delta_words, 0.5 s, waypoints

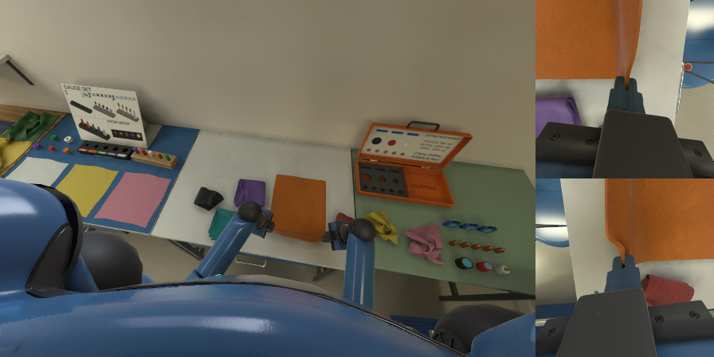R 232 801 218, -21 97 16, -4 -17 98, 3. L 2 801 259, 25 96 9, -37 18 -91, 3. Base. Head 10 58. Camera 1688, 0 85 53, 100 0 0

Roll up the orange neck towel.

R right 1 down 10 away 5 tipnear 8 cw 11 tipleft 6 close 3 L right 1 down 10 away 4 tipnear 10 ccw 10 tipright 3 close 1 B500500500 E501500
